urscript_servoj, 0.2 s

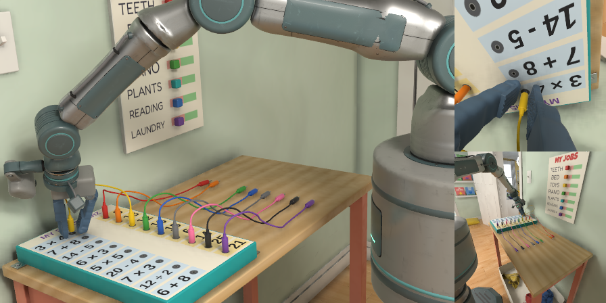R joints -10 69 62 -32 44 94, 779 44 52, 22 -33 -92, 88 48 3, 17. Torso joints 179. Base. Camera 187 1064 535, 23 -93 -29, -97 -22 -5
servoj([-0.1801, 1.1970, 1.0817, -0.5526, 0.7731, 1.6375])
rq_move(206)
set_torso([0.179])
set_base([0.000, 0.000, 0.0000])

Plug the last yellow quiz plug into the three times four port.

servoj([-0.1780, 1.2132, 1.0403, -0.6155, 0.8201, 1.6579])
set_base([0.000, 0.000, -0.0002])
